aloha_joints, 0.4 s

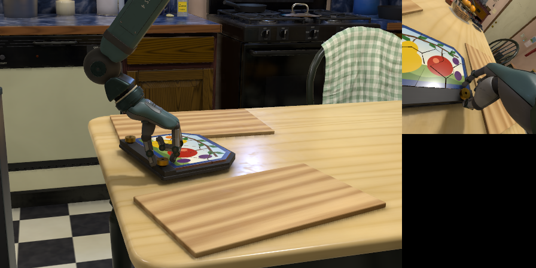R joints 4 93 123 -76 3, 341 -1 793, 5 3 -100, 99 -11 4, 12, tips 4 27 124, 28 65 125, 7 44 73. Torso joints 877. Base. Camera 409 -1138 1198, 1 96 -29, 100 0 2
[0.064, 1.629, 2.145, -1.322, 0.054, 0.13, 0.004, 0.027, 0.124, 0.028, 0.065, 0.125, 0.007, 0.044, 0.073, 0.877, 0.000, 0.000, 0.000]

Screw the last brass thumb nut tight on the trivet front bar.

[0.065, 1.629, 2.145, -1.322, 0.054, 0.00, 0.013, 0.049, 0.121, 0.022, 0.044, 0.120, 0.007, 0.044, 0.075, 0.877, 0.000, 0.000, 0.000]
